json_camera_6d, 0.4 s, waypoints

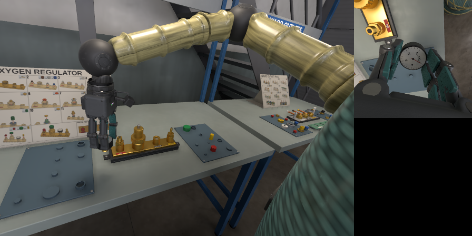R -223 61 489, -15 89 44, -3 44 -90, 48. Camera 1334, 14 -88 -45
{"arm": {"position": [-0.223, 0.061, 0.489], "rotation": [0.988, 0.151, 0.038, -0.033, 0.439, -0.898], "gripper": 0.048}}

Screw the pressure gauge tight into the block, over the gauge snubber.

{"arm": {"position": [-0.127, -0.021, 0.563], "rotation": [0.989, 0.145, 0.035, -0.033, 0.440, -0.897], "gripper": 0.037}}
